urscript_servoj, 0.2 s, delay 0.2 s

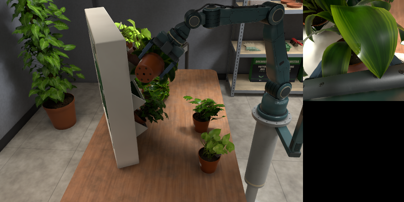R joints -27 16 76 19 45 108, 548 199 500, 67 8 -74, -74 20 -65, 95. Camera 428 1042 878, 13 -84 -53, -99 -12 -5
servoj([-0.4673, 0.2806, 1.3297, 0.3304, 0.7936, 1.8786])
rq_move(35)

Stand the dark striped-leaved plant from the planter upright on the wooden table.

servoj([-0.4668, 0.2686, 1.3484, 0.3185, 0.7923, 1.8863])
rq_move(53)
